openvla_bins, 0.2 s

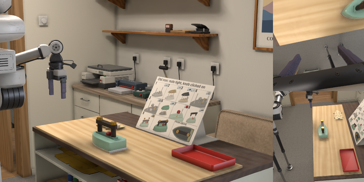R -374 15 2000, 0 99 17, 62 13 -78, 110. Base. Camera 580, 0 -99 -17

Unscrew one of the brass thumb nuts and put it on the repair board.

128 128 128 128 128 128 255 149 104 125
